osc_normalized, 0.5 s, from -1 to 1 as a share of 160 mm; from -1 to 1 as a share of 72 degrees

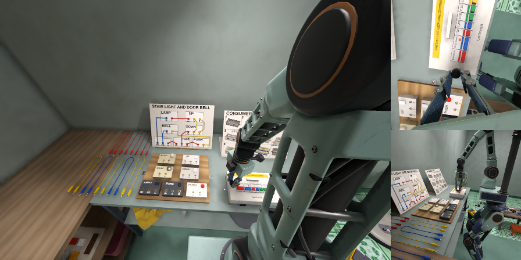R 325 -23 111, 0 0 -100, -91 -41 0, 23. Base. Camera 5 139 695, 76 4 -65, 5 -100 0

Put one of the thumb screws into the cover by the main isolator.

[-0.006, 0.001, -0.022, 0.000, 0.000, 0.000, 0.82, 0.000, 0.000, 0.000]
